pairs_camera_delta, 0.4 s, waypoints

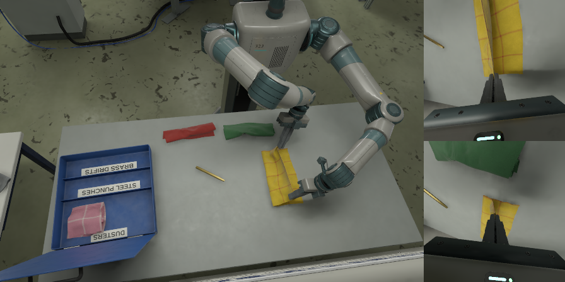R 323 20 1213, -22 79 57, 95 4 31, 2. L 343 236 1107, -38 45 81, 92 8 39, 2. Base. Camera 2045, 4 -45 -89

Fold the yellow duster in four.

R: position x=+27 y=+8 z=+24 rotation rx=-0.4 ry=-3.9 rz=+2.0 grip=-2 | L: position x=+26 y=+8 z=+24 rotation rx=-1.0 ry=-6.3 rz=+3.2 grip=-2 | base forward=+0 left=+0 turn_left=+0.0
